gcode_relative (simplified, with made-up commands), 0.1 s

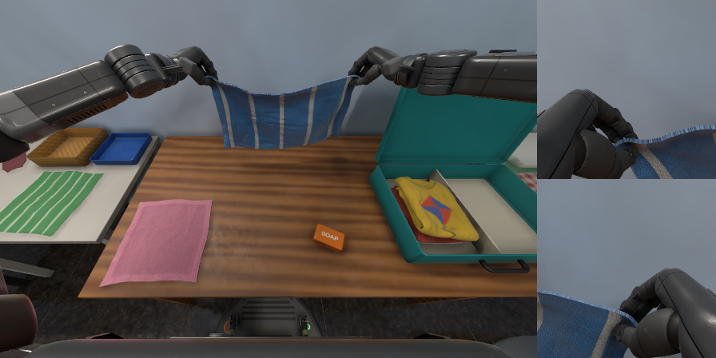R 660 -249 352, 51 33 -79, 81 11 57, 0, tips 16 43 123, 21 57 125, 4 55 125, -13 51 122, -28 52 109. L 660 166 353, 52 -34 -79, -81 11 -58, 0, tips 15 -42 123, 21 -56 125, 4 -54 124, -13 -51 122, -28 -53 109. Base. Head 0 48. Camera 103 0 588, 62 0 -78, 0 -100 0

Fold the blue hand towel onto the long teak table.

T1 G91 G1 X4.2 Y-0.5 Z-1.5
T2 G91 G1 X4.6 Y0.3 Z-1.4
